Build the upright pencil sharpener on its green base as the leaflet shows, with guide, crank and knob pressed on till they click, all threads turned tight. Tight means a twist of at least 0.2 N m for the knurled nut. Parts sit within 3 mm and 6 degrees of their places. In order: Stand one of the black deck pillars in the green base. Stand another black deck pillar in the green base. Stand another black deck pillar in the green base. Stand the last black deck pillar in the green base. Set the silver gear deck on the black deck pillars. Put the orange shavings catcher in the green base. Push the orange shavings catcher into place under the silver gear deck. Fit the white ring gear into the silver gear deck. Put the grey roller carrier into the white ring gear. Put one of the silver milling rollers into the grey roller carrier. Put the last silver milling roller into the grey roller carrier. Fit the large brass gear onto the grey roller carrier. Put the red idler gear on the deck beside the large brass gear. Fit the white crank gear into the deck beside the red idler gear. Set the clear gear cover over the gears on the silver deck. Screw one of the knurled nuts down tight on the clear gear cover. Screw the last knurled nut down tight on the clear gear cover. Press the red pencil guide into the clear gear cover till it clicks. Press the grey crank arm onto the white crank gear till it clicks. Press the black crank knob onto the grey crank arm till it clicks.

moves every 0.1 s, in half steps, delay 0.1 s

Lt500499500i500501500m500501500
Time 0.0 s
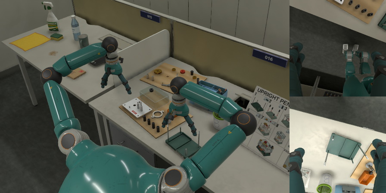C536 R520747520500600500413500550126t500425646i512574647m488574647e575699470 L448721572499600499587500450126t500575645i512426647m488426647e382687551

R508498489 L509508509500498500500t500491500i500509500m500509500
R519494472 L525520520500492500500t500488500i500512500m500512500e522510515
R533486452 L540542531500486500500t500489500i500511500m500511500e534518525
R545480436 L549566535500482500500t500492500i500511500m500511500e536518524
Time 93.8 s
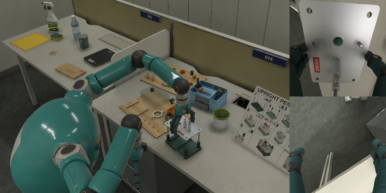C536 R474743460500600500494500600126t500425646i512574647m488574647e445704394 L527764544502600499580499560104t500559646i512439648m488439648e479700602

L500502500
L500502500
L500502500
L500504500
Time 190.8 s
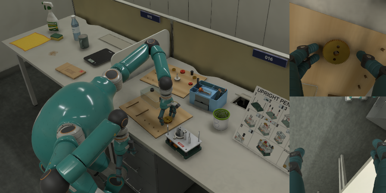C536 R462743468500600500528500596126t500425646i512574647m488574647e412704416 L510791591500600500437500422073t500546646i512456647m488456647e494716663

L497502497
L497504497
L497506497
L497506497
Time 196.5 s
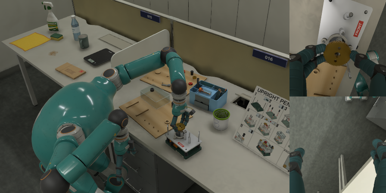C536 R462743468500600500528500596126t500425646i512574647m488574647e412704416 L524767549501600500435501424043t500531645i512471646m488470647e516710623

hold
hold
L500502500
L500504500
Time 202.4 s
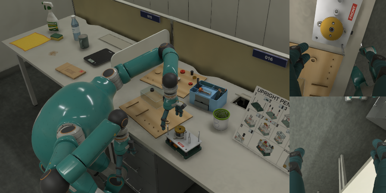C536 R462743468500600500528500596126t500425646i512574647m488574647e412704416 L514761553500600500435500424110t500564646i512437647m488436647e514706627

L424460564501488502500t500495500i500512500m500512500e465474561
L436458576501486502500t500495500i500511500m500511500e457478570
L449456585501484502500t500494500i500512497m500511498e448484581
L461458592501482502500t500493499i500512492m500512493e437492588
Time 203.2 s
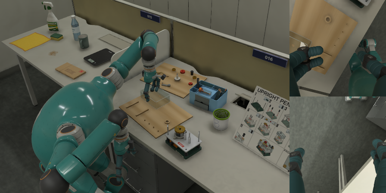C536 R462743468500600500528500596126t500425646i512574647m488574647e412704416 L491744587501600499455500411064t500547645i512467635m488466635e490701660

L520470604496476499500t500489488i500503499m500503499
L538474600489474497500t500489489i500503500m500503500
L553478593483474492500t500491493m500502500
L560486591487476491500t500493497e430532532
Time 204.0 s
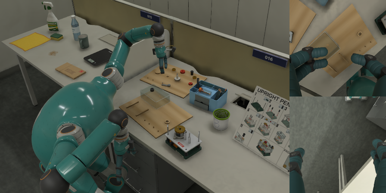C536 R462743468500600500528500596126t500425646i512574647m488574647e412704416 L510736630510599487490488401041t500533632i512475630m488475630e456712682

L553518593506482500500e488504503
L549526594509482502500e498504501
L544534594510482506500
L538544593511482511500
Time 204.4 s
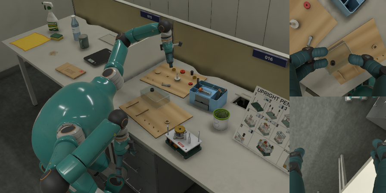C536 R462743468500600500528500596126t500425646i512574647m488574647e412704416 L520740651510599493504492400034t500527629i512475631m488475631e453713682

L537552587511482516500
L544560577508482512500
L555568564506484507500
L561576549505486503500
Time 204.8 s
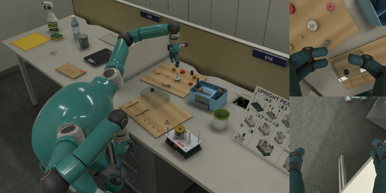C536 R462743468500600500528500596126t500425646i512574647m488574647e412704416 L529752669501600498518498402034t500526629i512475631m488475631e456711681

L563582539502488501500
L560588529502490499500
L557592519501492498500
L555594510
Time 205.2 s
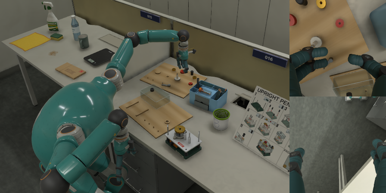C536 R462743468500600500528500596126t500425646i512574647m488574647e412704416 L540767676499600499525500403034t500526629i512475631m488475631e466711678

L551594503501498498500
L541582499
L529562498
L516534498
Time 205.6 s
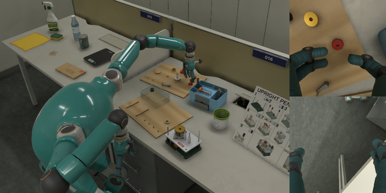C536 R462743468500600500528500596126t500425646i512574647m488574647e412704416 L550786678499600500528500404034t500526629i512475631m488475631e477713674

hold
hold
hold
L502512501500502500500
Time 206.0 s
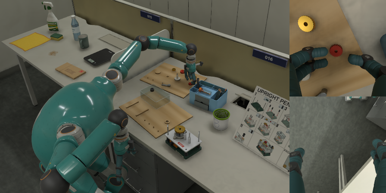C536 R462743468500600500528500596126t500425646i512574647m488574647e412704416 L552790677500600500528500404034t500526629i512475631m488475631e480714673

L504526505500504500500
L503526503
L501516502
L500510500
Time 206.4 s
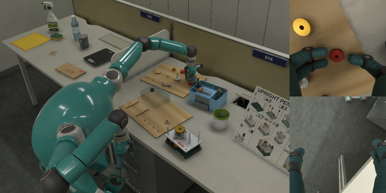C536 R462743468500600500528500596126t500425646i512574647m488574647e412704416 L553795678500600500526500403034t500526629i512475631m488475631e481715672

L500508500
hold
L500502500
hold
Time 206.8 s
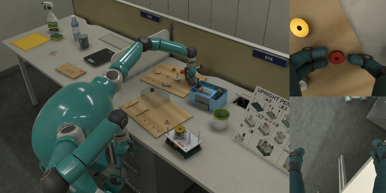C536 R462743468500600500528500596126t500425646i512574647m488574647e412704416 L553796678500600500526500403034t500526629i512475631m488475631e481716672

hold
L500502500
L500504500
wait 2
Li500499500
Lm500499500
hold
L500500500
Lm500499501
Lm500500501
Lt500496500i500504500m500504500
Lt500495500i500505500m500505500
Lm500505500
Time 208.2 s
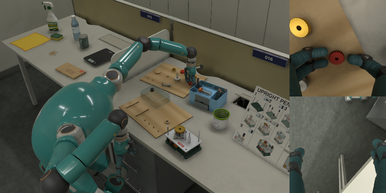C536 R462743468500600500528500596126t500425646i512574647m488574647e412704416 L553796678500600500526500403033t500525629i512475630m488475630e482716672

Lt500497500i500505500m500505500
Li500505500m500505500
Lt500498500i500505500m500505500
Lt500497500i500505500m500505500
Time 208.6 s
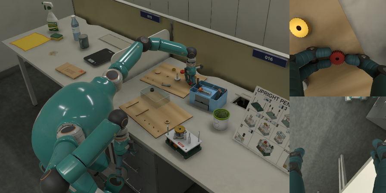C536 R462743468500600500528500596126t500425646i512574647m488574647e412704416 L553796678500600500526500403021t500521629i512482630m488482630e482716672

Lt500496500i500505500m500502500
Lt500501500i500505500m500499500
L500502500t500500499i500500499m500501500
Lt500498499i500501499m500503499
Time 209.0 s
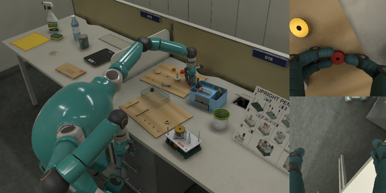C536 R462743468500600500528500596126t500425646i512574647m488574647e412704416 L553796678500600500526500403018t500520630i512486631m488483631e481716672

Lt500497499
L500500500t500497499
L500496500i500502499
L500488500m500503499
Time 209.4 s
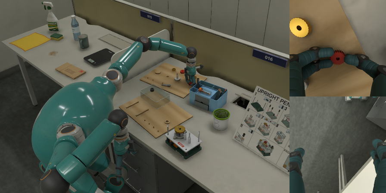C536 R462743468500600500528500596126t500425646i512574647m488574647e412704416 L553796678500600500526500403018t500520629i512486630m488484631e481716672

L500478500
L500472500t500497499
L502482499
L500494500
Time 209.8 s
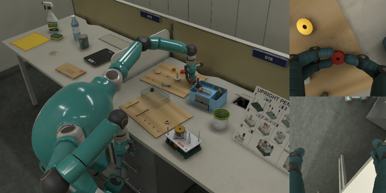C536 R462743468500600500528500596126t500425646i512574647m488574647e412704416 L553792678500600500526500403017t500519629i512486630m488484631e480715673

hold
hold
L485480490
L469458477500502500500
L456440462500508500500
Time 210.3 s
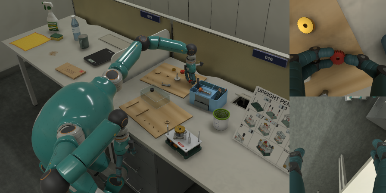C536 R463743468500600500528500596126t500425646i512574647m488574647e412704416 L551790677500600500526500403017t500519629i512486630m488484631e479714673

L451434449501514502500m500504498
L451434437500520500500i500503499
L453438428498524501500
L455444421499526502500
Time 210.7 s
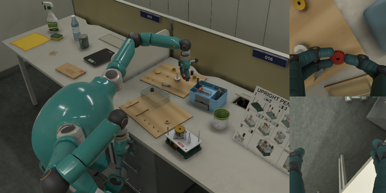C536 R462743468500600500528500596126t500425646i512574647m488574647e412704416 L541776667501600501517500401017t500519629i512486630m488484631e468710678

L460450416499528502500
L463454411498530501500e497506503
L466458406498532501500
L469464403500532500500
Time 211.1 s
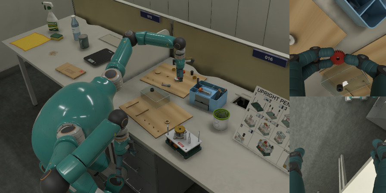C536 R462743468500600500528500596126t500425646i512574647m488574647e412704416 L532765649501600500496500400017t500519629i512486630m488484631e464710679

L471470402501532502500
L474470399498532501500
L476474399498534501500
L478478398498534501500
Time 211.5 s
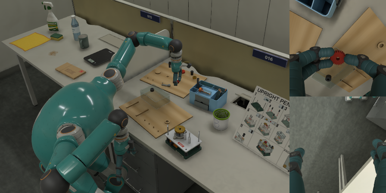C536 R462743468500600500528500596126t500425646i512574647m488574647e412704416 L526758628501600500472501404017t500519629i512486630m488484631e470709676

L482482397498534501500
L483486395498534501500
L485490394500534500500
L488494395500534500500e570486439
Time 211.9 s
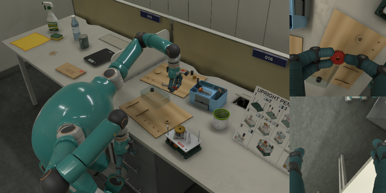C536 R462743468500600500528500596126t500425646i512574647m488574647e412704416 L522754606502600500448501415017t500519629i512486630m488484631e483708669

L492496394498534501500
L496500393498534501500
L500508394498534501500
L504514395498532499500
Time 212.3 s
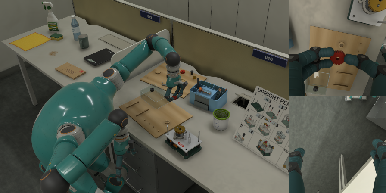C536 R462743468500600500528500596126t500425646i512574647m488574647e412704416 L520753583501600500428501431017t500519629i512486630m488484631e499706654

L507520396498532499500e553500413
L512528399498532499500e546506413
L519534403498528499500e541514414
L527546412500524500500e535522418
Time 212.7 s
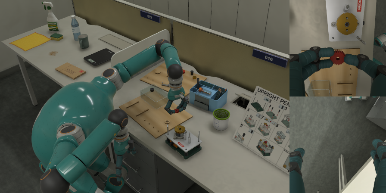C536 R462743468500600500528500596126t500425646i512574647m488574647e412704416 L521756563501600499415501448017t500519629i512486630m488484631e511706635

L531552423499520498500
L530548442
L525538464498504499500
L516522483
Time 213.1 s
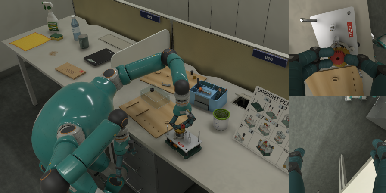C536 R462743468500600500528500596126t500425646i512574647m488574647e412704416 L527766545501600498407501463017t500519629i512486630m488484631e517711619

hold
hold
hold
L500504500502500499500
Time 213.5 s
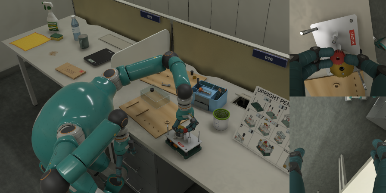C536 R462743468500600500528500596126t500425646i512574647m488574647e412704416 L530770541502600498407501464017t500519629i512486630m488484631e518713617

L499506498504500501500
L499506498
L500504500
L500504500
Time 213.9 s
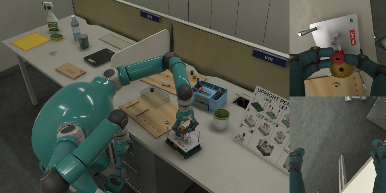C536 R462743468500600500528500596126t500425646i512574647m488574647e412704416 L530771541501600499407501464017t500519629i512486630m488484631e518713615

L498504501
L498504501
L500504500
L500504500
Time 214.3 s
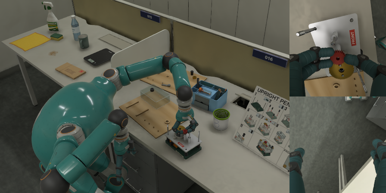C536 R462743468500600500528500596126t500425646i512574647m488574647e412704416 L529772541501600499407501464017t500519629i512486630m488484631e518714615

L500506500
L500508500
L500508500
L500510500
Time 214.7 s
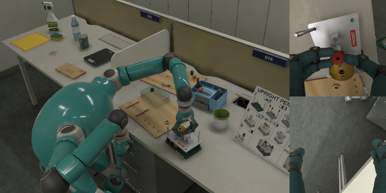C536 R462743468500600500528500596126t500425646i512574647m488574647e412704416 L530773541501600499407501464017t500519629i512486630m488484631e518715615

L500510500
hold
hold
Lt500498499i500502499m500503499
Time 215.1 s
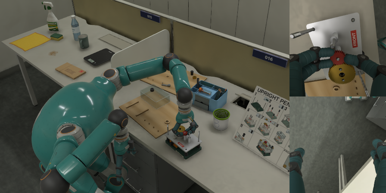C536 R462743468500600500528500596126t500425646i512574647m488574647e412704416 L530774541501600499407501464017t500519629i512486630m488484631e519715616

Lt500499500i500501500m500501500
Lt500501500i500499500m500499500
Lt500502500i500498500m500498500
Lt500504500i500496500m500496500
Lt500505500i500495500m500495500
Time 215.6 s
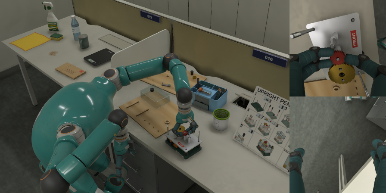C536 R462743468500600500528500596126t500425646i512574647m488574647e412704416 L529774541501600499407501464019t500520630i512486631m488484631e519715616

Li500492500m500493500
Lm500495500
hold
hold
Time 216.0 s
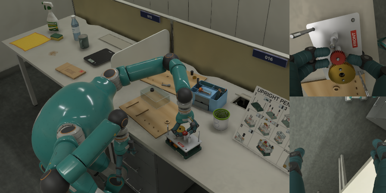C536 R462743468500600500528500596126t500425646i512574647m488574647e412704416 L530775541501600499407501464031t500525630i512478631m488477631e519715616

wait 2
Lt500499500
hold
L500498500
L500488500
L500476500
L500466500
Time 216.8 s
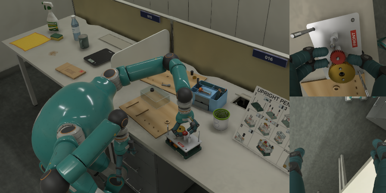C536 R462743468500600500528500596126t500425646i512574647m488574647e412704416 L529774541501600499407501464032t500525630i512476631m488476631e518715616

L500464500
L500478500
L500492500
hold
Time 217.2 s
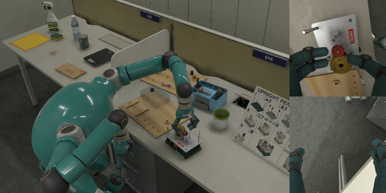C536 R462743468500600500528500596126t500425646i512574647m488574647e412704416 L529767541501600499407501464032t500525630i512476631m488476631e518712615

hold
Li500499500
Lt500506506i500494506m500494506
Lt500520514i500479514m500479514
Lt500539517i500462516m500462516
Lt500538510i500458509m500458509
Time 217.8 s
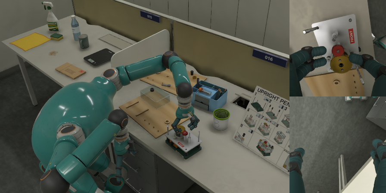C536 R462743468500600500528500596126t500425646i512574647m488574647e412704416 L529767541501600499407501464046t500532636i512469638m488468638e518712615

Lt500529502
Lt500515498i500486499
Lm500496499
hold
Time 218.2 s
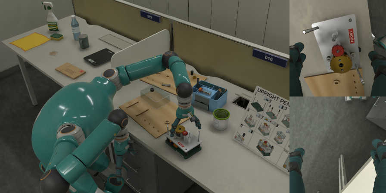C536 R462743468500600500528500596126t500425646i512574647m488574647e412704416 L529767541501600499407501464126t500574646i512426647m488427647e518712615

L501498502t500496500i500504500m500504500
L501480518500494500500t500488500i500512500m500512500
L502464539500488500500t500488500
L502462568500478500500t500490499i500510499m500510499e481476559
L501472593500470500500t500493499i500510499m500510499e471480585
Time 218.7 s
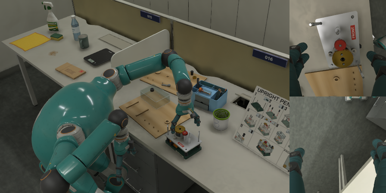C536 R462743468500600500528500596126t500425646i512574647m488574647e412704416 L530763545502600499409501460111t500564646i512436647m488437647e517710619

L503480607500466500500t500495500i500511500m500511500e464490597
L504488611501468502500t500495500i500512500m500512500e458496597
L504492611501468502500t500494500i500513500m500513500e453498592
L504496611501468502500t500493500i500512500m500512500e447502587
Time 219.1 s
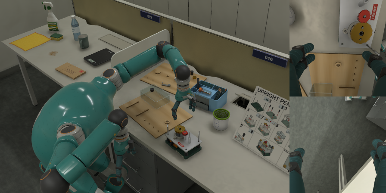C536 R462743468500600500528500596126t500425646i512574647m488574647e412704416 L530758567502600499420501439091t500557646i512448647m488449647e509708639

L502500612502468501500t500492500i500512500m500512500e442502582
L502502612502470501500t500491500i500512500m500512500e438500575
L503502609500470500500t500491500i500512500m500512500
L504504611500470500500t500491500i500512500m500512500
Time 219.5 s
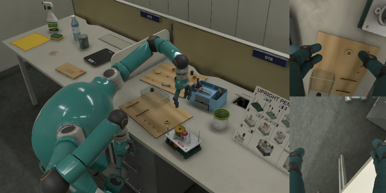C536 R462743468500600500528500596126t500425646i512574647m488574647e412704416 L530758591501600500437501422067t500548646i512463647m488464647e496708657

L502506612502470501500t500490500i500512500m500512500
L502508612502470501500t500488500i500511500m500510500
L504508611500470500500t500488500i500505500m500505500
L504508611500470500500t500488500i500504500m500504500
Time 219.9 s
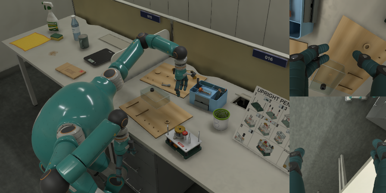C536 R462743468500600500528500596126t500425646i512574647m488574647e412704416 L531759615500600500456500410042t500536646i512477647m488477647e481709670

L504510611502468499500t500491500i500501500m500501500
L503512609502470499500t500497499i500505499m500504499
L501514610500470500500t500497500i500501500m500501500e450504520
L501516610500470500500t500498500i500501500m500501500e457506516
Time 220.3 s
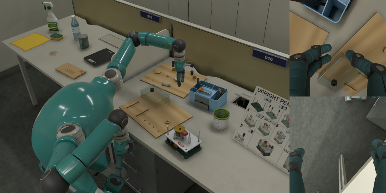C536 R462743468500600500528500596126t500425646i512574647m488574647e412704416 L531762639501600500478500402027t500524646i512481647m488481646e467709677

L503516609502468499500t500494499i500502499m500503499e466504511
L502518612502468501500t500499500i500501500m500501500
L503518609500468500500t500497499i500502499m500502499
L503522607500468500500t500500501i500498501m500498501
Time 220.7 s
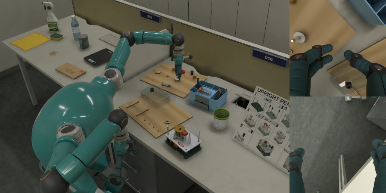C536 R462743468500600500528500596126t500425646i512574647m488574647e412704416 L532765663500600500502500400021t500520645i512483646m488483646e459710680

L502524605502468499500
L502528599502470499500
L500530575502476499500
L501526548502486499500e504508501
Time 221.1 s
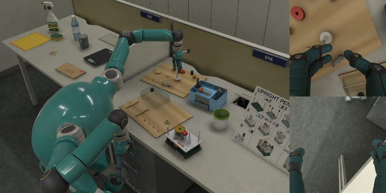C536 R462743468500600500528500596126t500425646i512574647m488574647e412704416 L532770686500600499526500403022t500520646i512481647m488481647e458709680

L500516523502494499500
hold
hold
L500498500
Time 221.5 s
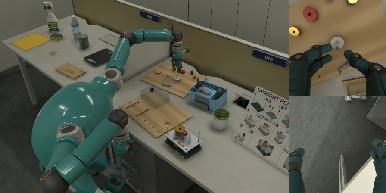C536 R462743468500600500528500596126t500425646i512574647m488574647e412704416 L532774692500600500532500405022t500520646i512481647m488481647e459710680

L500502500
L499518498
L499534496499500502500
L499542498
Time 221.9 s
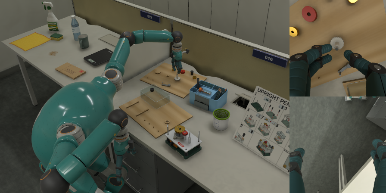C536 R462743468500600500528500596126t500425646i512574647m488574647e412704416 L532777692500600500532500405022t500520646i512481647m488481647e459710680

L502542499
L500534500
L500524500
L500512500
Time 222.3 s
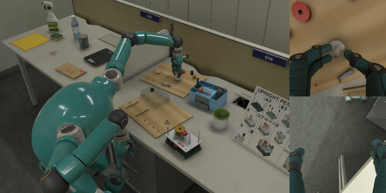C536 R462743468500600500528500596126t500425646i512574647m488574647e412704416 L532784692499600500532500405022t500520646i512481647m488481647e461711680

L500504500
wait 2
Lt500495500i500505500m500505500
Lt500494500
Lt500494500i500506500m500506500
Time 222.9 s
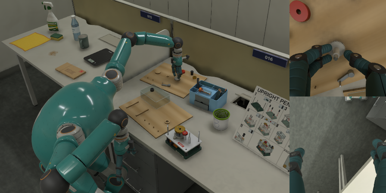C536 R462743468500600500528500596126t500425646i512574647m488574647e412704416 L532786692499600500532500405022t500520646i512481647m488481647e461711680

Lt500494500i500506500m500506500
Lt500494500i500506500m500506500
Lt500494500i500506500m500506500
Lt500494500i500506500m500506500
